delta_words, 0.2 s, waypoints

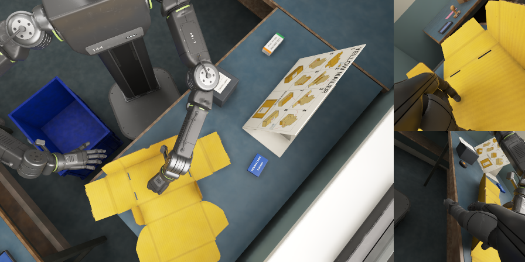R -409 981 158, -1 100 3, 96 0 28, 32, tips 62 67 76, 20 114 88, 3 109 101, -14 87 101, -30 61 88. L -140 1030 75, 0 100 0, 78 0 62, 33, tips 13 -8 105, 12 -70 105, 5 -37 63, -8 -34 55, -18 -33 50. Base. Camera 1045, 1 96 26, 100 -1 0

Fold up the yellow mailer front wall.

R near 1 close 9t490517488i502504496m500511493r500526488l493533491 L right 1 down 5 away 1 tipaway 0 close 1t499500499i501501500m500500500r499500500l500500500 B500500500
